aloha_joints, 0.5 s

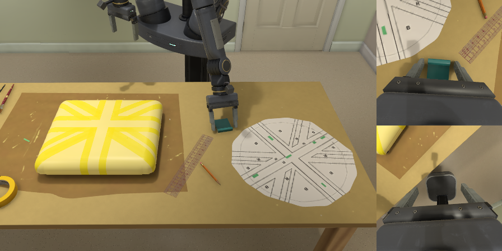R joints -46 35 -16 95 -9 62 37, 415 2 988, 0 0 -100, 0 -100 0, 110. L joints 4 51 -47 105 142 12 -120, 457 516 777, 36 39 -85, 73 -68 0, 76. Torso joints 500. Camera 1275 929 1626, -60 -42 -68, -58 82 0
[0.068, 0.897, -0.815, 1.832, 2.483, 0.212, -2.101, 0.69, -0.805, 0.609, -0.275, 1.663, -0.157, 1.083, 0.651, 1.00, 0.500]

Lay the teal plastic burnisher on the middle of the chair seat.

[0.074, 0.895, -0.808, 1.828, 2.477, 0.206, -2.100, 0.58, -0.805, 0.610, -0.275, 1.663, -0.157, 1.083, 0.651, 1.00, 0.500]
